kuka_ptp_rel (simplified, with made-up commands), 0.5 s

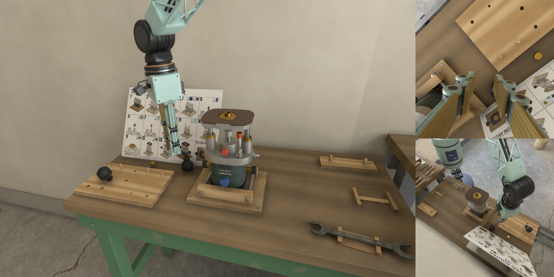R joints -6 61 62 0 59 -69, 1018 97 902, -4 0 -100, 96 -26 -4, 37. Torso joints 162. Base. Camera 391 440 1276, 70 -55 -45, -64 -77 -6

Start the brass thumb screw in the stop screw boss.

PTP_REL {A1 0.06, A2 -0.35, A3 0.54, A4 0.06, A5 -0.30, A6 -0.09}
SET_base({forward 64.2, left 42.2, turn_left -2.77})
